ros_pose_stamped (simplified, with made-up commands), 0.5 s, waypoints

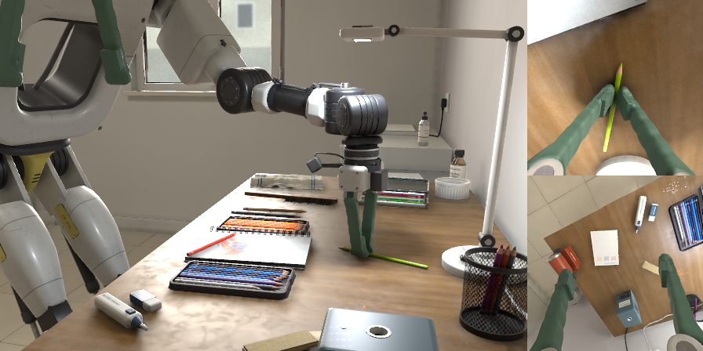R 520 -401 332, 0 0 -100, 0 100 0, 124. L 685 102 13, 4 0 -100, 13 99 0, 5. Camera 952 -764 332, -47 86 -20, 88 48 0
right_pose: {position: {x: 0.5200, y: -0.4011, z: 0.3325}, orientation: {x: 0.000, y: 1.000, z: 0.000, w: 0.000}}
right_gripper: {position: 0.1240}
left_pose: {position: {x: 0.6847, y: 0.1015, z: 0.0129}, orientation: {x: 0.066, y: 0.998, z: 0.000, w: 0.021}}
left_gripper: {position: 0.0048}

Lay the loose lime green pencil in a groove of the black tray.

right_pose: {position: {x: 0.5208, y: -0.4008, z: 0.3326}, orientation: {x: 0.000, y: 1.000, z: 0.000, w: 0.000}}
left_pose: {position: {x: 0.6818, y: 0.1174, z: 0.0379}, orientation: {x: 0.060, y: 0.998, z: 0.001, w: 0.021}}
left_gripper: {position: 0.0047}
